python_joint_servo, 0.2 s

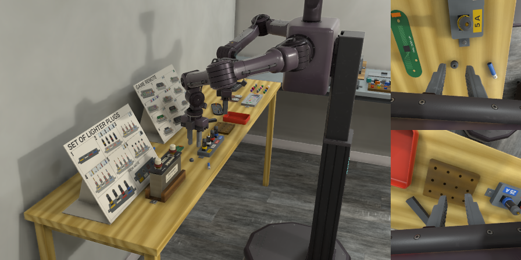R joints 91 31 -112 103 -69 -4 137, 439 -116 908, 0 0 -100, -40 92 0, 28. L joints 81 50 -102 98 -71 -9 37, 459 239 880, 0 0 -100, -98 18 0, 32. Torso joints 795. Base. Camera -160 1788 1661, 34 -85 -40, -93 -37 1
right.servo_j([1.595, 0.548, -1.949, 1.793, -1.205, -0.063, 2.393])
right.gripper.move(0.028)
left.servo_j([1.408, 0.871, -1.788, 1.710, -1.239, -0.151, 0.648])
left.gripper.move(0.032)
torso.move(0.795)
base.move(0.000, 0.000, 0.000)

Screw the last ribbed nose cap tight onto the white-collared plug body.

left.servo_j([1.350, 0.879, -1.729, 1.676, -1.260, -0.176, 1.032])
